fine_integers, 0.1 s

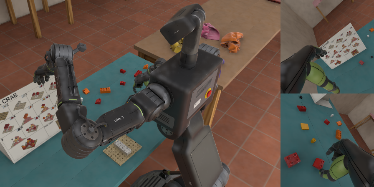R 404 -208 62, 1 -1 -100, 80 60 0, 29, tips 15 16 124, 15 78 125, 6 44 75, -10 40 66, -22 39 60. L 376 371 472, 0 0 -100, -100 0 0, 96, tips 15 12 123, 21 -106 124, 4 -106 125, -13 -107 122, -28 -104 102. Base. Camera -390 820 1164, 46 -60 -65, -77 -64 4
40415,-20844,6180,14048,28001,-73,2924,1520,1646,12407,1529,7787,12524,631,4353,7454,-995,4041,6603,-2152,3891,5956,37650,37065,47178,22201,-22187,4,9600,1502,1197,12309,2110,-10564,12424,399,-10617,12530,-1255,-10691,12154,-2815,-10436,10223,0,0,0

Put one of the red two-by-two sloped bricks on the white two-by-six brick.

40446,-20853,5887,14048,28007,-75,2917,1533,1664,12414,1530,7804,12525,582,4353,7436,-998,4044,6639,-2115,3900,5945,37636,37040,47189,22197,-22184,4,9600,1502,1197,12309,2110,-10564,12424,399,-10617,12530,-1255,-10691,12154,-2815,-10436,10223,-12,-16,0
